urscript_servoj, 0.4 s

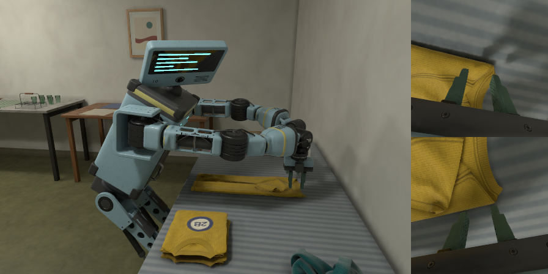R joints 114 4 -86 44 84 -88 -51, 659 -74 839, 0 0 -100, 100 0 0, 36. L joints 120 4 -103 44 -82 81 -50, 662 78 840, 1 1 -100, 100 0 1, 36. Torso joints 365. Base. Camera 465 -1232 1388, -15 95 -29, 99 16 -1
servoj([1.9897, 0.0752, -1.5082, 0.7671, 1.4618, -1.5344, -0.8815]) # right
rq_move(170) # right
servoj([2.0972, 0.0741, -1.7906, 0.7752, -1.4238, 1.4145, -0.8780]) # left
rq_move(170) # left
set_torso([0.365])
set_base([0.000, 0.000, 0.0000])

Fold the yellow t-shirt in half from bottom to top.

servoj([1.9566, 0.0505, -1.5110, 0.7184, 1.4428, -1.5027, -0.9031]) # right
servoj([2.0642, 0.0730, -1.7994, 0.7718, -1.4384, 1.3834, -0.8783]) # left
